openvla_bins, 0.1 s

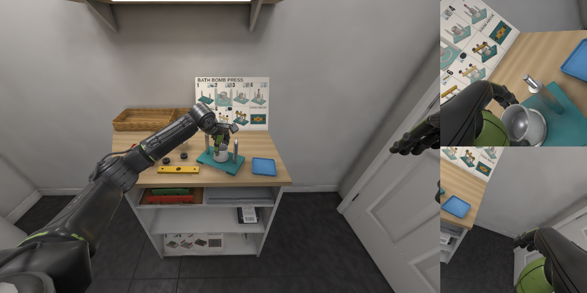R 333 37 268, 0 80 60, 30 -57 76, 96, tips 15 -12 123, 21 106 124, 4 106 125, -13 107 122, -28 104 102. L 5 8 687, -1 79 61, -46 53 -71, 53, tips 15 -12 125, 24 -80 125, 7 -80 126, -10 -42 56, -22 -42 51. Camera 494, 0 -80 -60

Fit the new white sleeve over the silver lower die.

128 128 128 128 128 128 255 128 128 128 128 128 128 128 128 128 128 128 128 128 128 128 127 129 129 128 128 128 101 128 128 128 128 128 128 128 128 128 128 128 128 128 128 128
